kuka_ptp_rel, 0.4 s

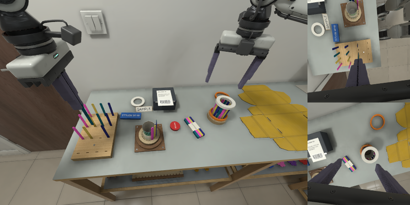R joints 113 51 -100 85 -76 99 -119, 501 -319 1047, 0 0 -100, -45 -89 0, 108. L joints 133 42 -118 106 120 -85 -37, 423 198 1056, 0 0 -100, -100 2 0, 1. Torso joints 351. Base. Camera 150 -8 1321, 69 -7 -72, -11 -99 0

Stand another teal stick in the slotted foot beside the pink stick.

L: PTP_REL {A1 1.38, A2 -12.27, A3 5.35, A4 -0.23, A5 6.53, A6 2.27, A7 11.06}
L: GRIP(0.0)
